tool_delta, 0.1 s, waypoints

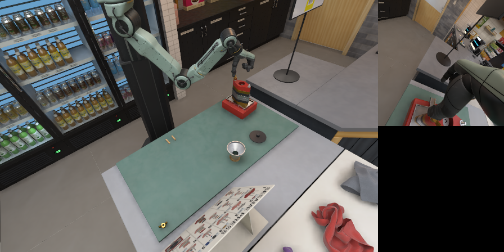R 255 610 1000, -1 100 0, 90 1 44, 54, tips 22 4 148, 20 103 150, 8 52 89, -13 48 79. Base. Camera 1685, -7 72 69, 100 10 0

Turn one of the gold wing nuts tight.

R486509500499500505493t500506500m500500499r500501499 B500500500
